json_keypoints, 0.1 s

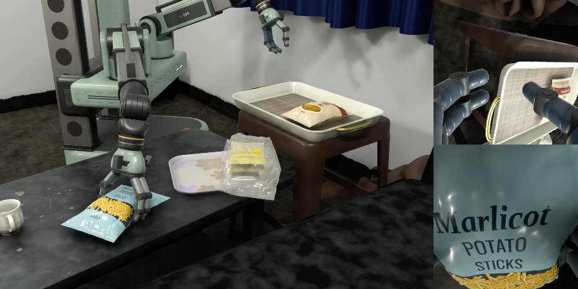R 311 -886 440, -9 -34 -94, 94 -34 3, 101, tips 0 -66 146, 12 52 147, -12 52 147. L 603 2 653, 46 -35 -82, 66 -49 57, 34, tips 0 26 145, 12 -25 147, -12 -25 147. Camera 739 -1762 1020, -20 89 -40, 98 21 -2
{"right": {"points": [322.3, -844.8, 552.1, 254.6, -865.5, 438.0, 368.0, -906.2, 441.8], "thumb": [0.0, -65.8, 145.8], "index": [11.5, 51.9, 146.7], "middle": [-11.5, 51.7, 146.5]}, "left": {"points": [547.9, 43.9, 751.5, 620.4, -10.9, 668.6, 585.0, 15.5, 637.7], "thumb": [0.0, 26.0, 145.1], "index": [11.5, -25.2, 146.9], "middle": [-11.5, -24.9, 146.8]}}

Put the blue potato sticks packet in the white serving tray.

{"right": {"points": [322.3, -844.8, 552.3, 259.2, -867.1, 438.3, 363.4, -904.5, 441.8], "thumb": [0.0, -57.8, 146.8], "index": [11.5, 49.3, 147.1], "middle": [-11.5, 49.5, 146.5]}, "left": {"points": [547.9, 44.0, 751.5, 620.6, -10.9, 668.8, 584.9, 15.7, 637.6], "thumb": [0.0, 25.4, 145.1], "index": [11.5, -25.5, 147.0], "middle": [-11.5, -25.5, 146.9]}}
